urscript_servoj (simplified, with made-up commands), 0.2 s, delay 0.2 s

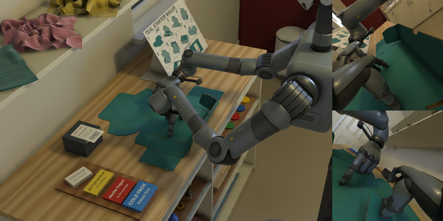R joints 38 14 -9 59 88 -62 -76, 681 -40 47, 21 55 -81, 27 76 58, 29, tips 17 15 108, 27 77 109, 6 44 75, -13 40 67. L joints 35 21 -31 83 64 -74 -47, 579 36 14, 0 -2 -100, -12 99 -2, 70, tips 17 13 122, 29 -103 124, 6 -44 75, -13 -40 67. Torso joints 737. Base. Camera -134 1408 1248, 38 -70 -60, -89 -45 -5
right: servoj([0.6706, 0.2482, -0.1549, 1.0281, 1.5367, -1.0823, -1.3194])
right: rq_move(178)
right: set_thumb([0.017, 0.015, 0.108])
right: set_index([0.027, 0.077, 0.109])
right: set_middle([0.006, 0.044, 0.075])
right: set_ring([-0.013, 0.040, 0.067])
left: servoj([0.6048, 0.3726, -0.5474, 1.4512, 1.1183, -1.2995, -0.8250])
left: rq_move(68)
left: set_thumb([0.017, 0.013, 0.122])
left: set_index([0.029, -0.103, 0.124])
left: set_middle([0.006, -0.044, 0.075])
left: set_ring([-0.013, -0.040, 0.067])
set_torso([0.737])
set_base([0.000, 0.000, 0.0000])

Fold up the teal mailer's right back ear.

right: servoj([0.6826, 0.3315, -0.1787, 1.1447, 1.4767, -1.1385, -1.1462])
right: rq_move(180)
right: set_thumb([0.017, 0.016, 0.108])
right: set_index([0.027, 0.077, 0.108])
right: set_middle([0.006, 0.044, 0.076])
left: servoj([0.6094, 0.3598, -0.5731, 1.3999, 1.1038, -1.2856, -0.8467])
left: rq_move(108)
left: set_thumb([0.018, 0.001, 0.125])
left: set_index([0.028, -0.091, 0.127])
set_torso([0.736])
set_base([0.000, 0.000, -0.0001])
